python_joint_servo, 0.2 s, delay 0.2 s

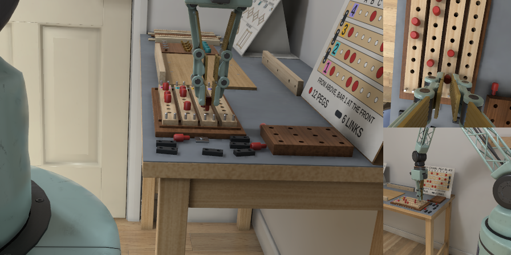R joints 24 41 110 0 30 -23, 691 -295 70, -1 0 -100, -1 -100 0, 12. Torso joints 105. Camera -285 -147 327, 94 -12 -32, -10 -99 6
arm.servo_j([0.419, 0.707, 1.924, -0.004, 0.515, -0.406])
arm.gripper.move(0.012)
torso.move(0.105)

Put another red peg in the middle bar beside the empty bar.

arm.servo_j([0.419, 0.728, 1.932, -0.005, 0.483, -0.405])
arm.gripper.move(0.001)
